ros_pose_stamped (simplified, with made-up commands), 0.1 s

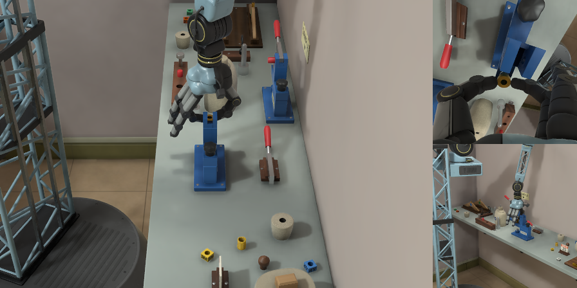R 493 104 123, 0 0 -100, -80 -60 0, 24, tips 0 -26 158, 30 101 174, 0 21 160, -30 95 177. Base. Camera 1033 -1218 1136, -29 74 -61, 93 37 1
pose: {position: {x: 0.4932, y: 0.1044, z: 0.1226}, orientation: {x: 0.895, y: -0.445, z: -0.002, w: 0.001}}
gripper: {position: 0.0240}
thumb: {thumb_x: 0.0000, thumb_y: -0.0263, thumb_z: 0.1576}
index: {index_x: 0.0303, index_y: 0.1009, index_z: 0.1742}
middle: {middle_x: 0.0000, middle_y: 0.0211, middle_z: 0.1598}
ring: {ring_x: -0.0303, ring_y: 0.0946, ring_z: 0.1766}
base: {forward: 0.0000, left: 0.0000, turn_left: 0.000}

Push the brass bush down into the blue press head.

pose: {position: {x: 0.4932, y: 0.1043, z: 0.1260}, orientation: {x: 0.896, y: -0.445, z: -0.002, w: 0.001}}
gripper: {position: 0.0263}
thumb: {thumb_x: 0.0000, thumb_y: -0.0270, thumb_z: 0.1576}
index: {index_x: 0.0303, index_y: 0.1006, index_z: 0.1744}
middle: {middle_x: 0.0000, middle_y: 0.0225, middle_z: 0.1598}
ring: {ring_x: -0.0303, ring_y: 0.0942, ring_z: 0.1768}
